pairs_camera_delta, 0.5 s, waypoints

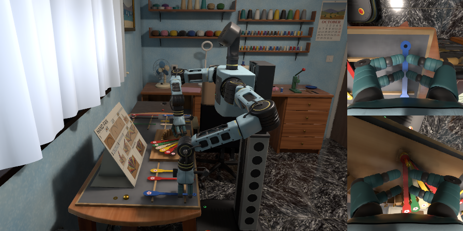R 31 131 1457, 3 98 20, 29 18 -94, 13, tips 19 -15 109, 19 15 109, -19 15 109, -19 -15 109. L 45 327 1019, -1 95 33, -3 32 -95, 1, tips 19 9 108, 19 -8 108, -19 -9 108, -19 9 108. Base. Camera 662, 1 -95 -32

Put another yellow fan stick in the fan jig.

R: position x=+20 y=-82 z=+169 rotation rx=+3.4 ry=+7.2 rz=+2.9 thumb thumb_x=+0 thumb_y=+0 thumb_z=+0 index index_x=+0 index_y=+0 index_z=+0 middle middle_x=+0 middle_y=+0 middle_z=+0 ring ring_x=+0 ring_y=+0 ring_z=+0 | L: position x=-5 y=-103 z=+173 rotation rx=-3.1 ry=-4.3 rz=-1.5 grip=-1 thumb thumb_x=+0 thumb_y=-2 thumb_z=-1 index index_x=+0 index_y=+3 index_z=-2 middle middle_x=+0 middle_y=+3 middle_z=-2 ring ring_x=+0 ring_y=-5 ring_z=-3 | base forward=+0 left=+0 turn_left=+0.0
